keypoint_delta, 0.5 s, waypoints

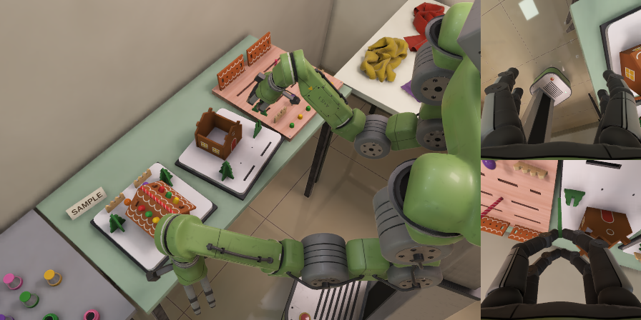R 53 935 865, -34 87 37, -42 21 -88, 0, tips 18 -9 146, 18 8 146, -18 5 146, -18 -6 145. L -112 964 314, 0 100 0, -43 0 90, 126, tips 18 74 147, 18 -74 147, -18 -74 147, -18 74 147. Base. Camera 1100, 0 83 56, 100 0 0

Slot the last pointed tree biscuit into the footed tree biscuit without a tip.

R507510477500498504501496514t500513494i500481490m500482490r500517491 L499500501 B500500500
